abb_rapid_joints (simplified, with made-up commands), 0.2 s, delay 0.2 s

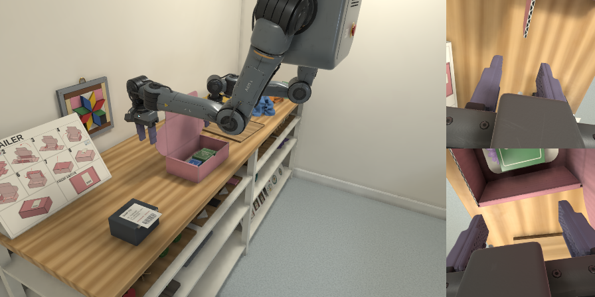R joints 4 2 -20 92 -13 -97 -56, 428 -125 989, 0 -9 -100, 100 -2 0, 88. L joints 16 -6 10 86 -17 -102 -82, 521 234 1050, 0 -9 -100, -100 0 0, 44. Torso joints 771. Base. Camera -234 1028 1586, 42 -78 -47, -87 -49 3
T_ROB_R: MoveAbsJ [4.2,1.8,-19.9,91.7,-12.9,-96.9,-56.4], v10, fine, tool0;
T_ROB_R: g_MoveTo 88.3;
T_ROB_L: MoveAbsJ [16.5,-5.9,10.5,85.5,-17.2,-102.2,-81.7], v10, fine, tool0;
T_ROB_L: g_MoveTo 43.5;
Set_torso [770.6];
Set_base [0.0,0.0,0.0];

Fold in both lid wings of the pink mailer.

T_ROB_R: MoveAbsJ [2.3,-0.9,-1.8,98.3,-14.8,-101.8,-73.1], v400, fine, tool0;
T_ROB_R: g_MoveTo 48.3;
T_ROB_L: MoveAbsJ [16.6,-5.8,10.4,85.5,-17.2,-102.2,-81.7], v10, fine, tool0;
